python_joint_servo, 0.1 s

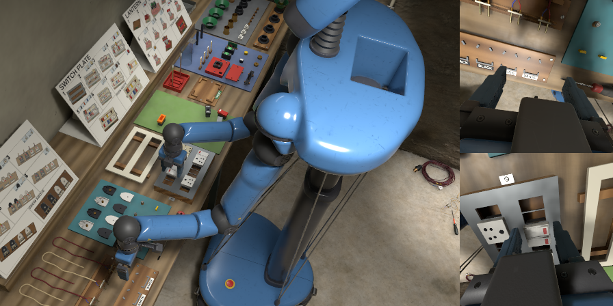R joints -36 12 92 0 -103 -50, 425 37 71, 0 0 -100, 100 -7 0, 53. L joints 37 10 104 0 -114 -36, 405 456 128, 0 0 -100, 0 -100 0, 94. Torso joints 762. Base. Camera 84 985 1508, 9 -61 -79, -95 -28 11
right.servo_j([-0.635, 0.203, 1.598, -0.007, -1.800, -0.868])
right.gripper.move(0.053)
left.servo_j([0.638, 0.173, 1.820, 0.002, -1.992, -0.636])
left.gripper.move(0.094)
torso.move(0.762)
base.move(0.000, 0.000, 0.000)

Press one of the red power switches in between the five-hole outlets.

right.servo_j([-0.597, 0.152, 1.702, -0.006, -1.853, -0.880])
left.servo_j([0.637, 0.172, 1.823, 0.001, -1.993, -0.635])
